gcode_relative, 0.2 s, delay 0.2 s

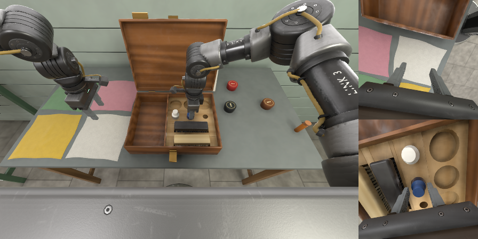R 510 -57 94, 0 0 -100, 100 0 0, 44. L 441 324 204, 1 0 -100, -100 1 -1, 58. Base. Head 0 57. Camera 120 0 633, 54 0 -84, 0 -100 0

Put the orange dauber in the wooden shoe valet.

T1 G91 G1 X-0.2 Y-0.4 Z17.8
